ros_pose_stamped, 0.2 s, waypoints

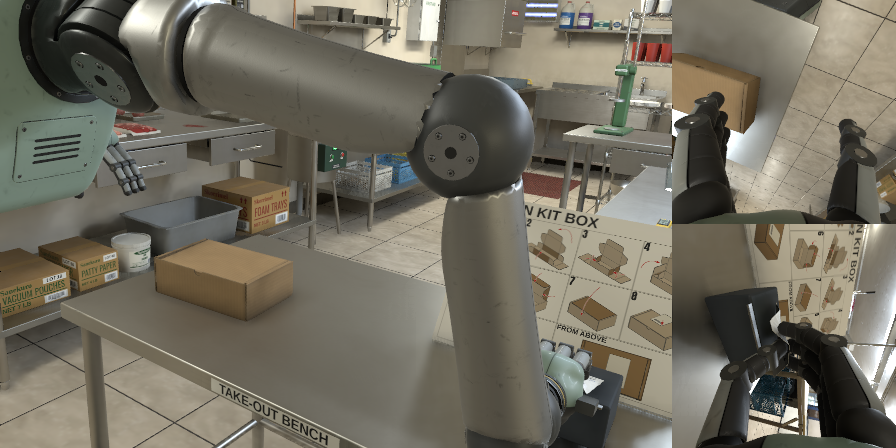R 429 -649 120, 97 -5 -26, 25 -3 97, 0, tips 0 -5 143, 23 3 145, 0 9 147, -23 5 145. L 474 309 216, 4 -21 -98, -17 96 -21, 126, tips 0 76 145, 23 -74 147, 0 -74 147, -23 -74 147. Base. Camera -371 -724 546, 83 46 -30, 50 -87 5
right_pose: {position: {x: 0.4291, y: -0.6486, z: 0.1200}, orientation: {x: 0.578, y: 0.541, z: 0.423, w: 0.440}}
right_gripper: {position: 0.0000}
right_thumb: {thumb_x: 0.0000, thumb_y: -0.0047, thumb_z: 0.1429}
right_index: {index_x: 0.0230, index_y: 0.0030, index_z: 0.1447}
right_middle: {middle_x: 0.0000, middle_y: 0.0088, middle_z: 0.1468}
right_ring: {ring_x: -0.0230, ring_y: 0.0051, ring_z: 0.1450}
left_pose: {position: {x: 0.4741, y: 0.3094, z: 0.2162}, orientation: {x: -0.085, y: 0.991, z: -0.104, w: 0.010}}
left_gripper: {position: 0.1261}
left_thumb: {thumb_x: 0.0000, thumb_y: 0.0760, thumb_z: 0.1448}
left_index: {index_x: 0.0230, index_y: -0.0740, index_z: 0.1467}
left_middle: {middle_x: 0.0000, middle_y: -0.0740, middle_z: 0.1467}
left_ring: {ring_x: -0.0230, ring_y: -0.0742, ring_z: 0.1467}
base: {forward: 0.0000, left: 0.0000, turn_left: 0.000}

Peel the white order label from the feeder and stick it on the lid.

right_pose: {position: {x: 0.4333, y: -0.6352, z: 0.1560}, orientation: {x: 0.569, y: 0.551, z: 0.431, w: 0.431}}
right_thumb: {thumb_x: 0.0000, thumb_y: 0.0010, thumb_z: 0.1404}
right_index: {index_x: 0.0230, index_y: 0.0015, index_z: 0.1443}
right_middle: {middle_x: 0.0000, middle_y: 0.0020, middle_z: 0.1437}
right_ring: {ring_x: -0.0230, ring_y: 0.0037, ring_z: 0.1445}
left_pose: {position: {x: 0.4742, y: 0.3097, z: 0.2161}, orientation: {x: -0.085, y: 0.991, z: -0.105, w: 0.010}}
left_thumb: {thumb_x: 0.0000, thumb_y: 0.0751, thumb_z: 0.1456}
left_middle: {middle_x: 0.0000, middle_y: -0.0739, middle_z: 0.1468}
